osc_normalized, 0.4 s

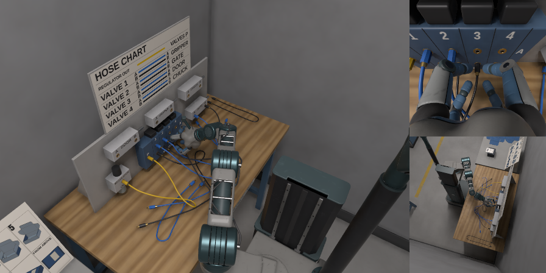R -322 -634 110, 0 -77 -64, -70 46 -54, 38, tips 0 -28 157, 28 0 157, 0 29 157, -31 0 157. Base. Camera 506 41 1146, -62 -39 -69, -54 84 1

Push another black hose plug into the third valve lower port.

[0.091, 0.184, 0.368, -0.013, -0.003, 0.160, 0.53, 0.000, 0.000, 0.000, 0.000, 0.000, 0.000, 0.000, 0.000, 0.000, 0.022, 0.000, 0.000, 0.000, 0.000, 0.000]
